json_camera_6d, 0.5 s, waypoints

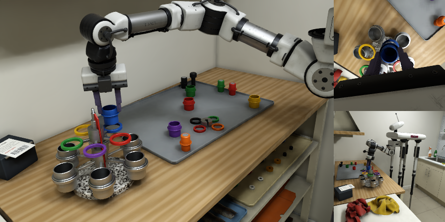R -158 -10 871, 2 81 59, 99 -11 12, 41. Base. Camera 541, -5 -91 -41
{"arm": {"position": [-0.158, -0.010, 0.871], "rotation": [-0.165, -0.577, 0.800, 0.986, -0.110, 0.124], "gripper": 0.041}, "base": [0.000, 0.000, 0.000]}

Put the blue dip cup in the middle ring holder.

{"arm": {"position": [-0.157, 0.010, 0.880], "rotation": [-0.165, -0.577, 0.800, 0.986, -0.110, 0.124], "gripper": 0.029}, "base": [0.000, 0.000, 0.000]}
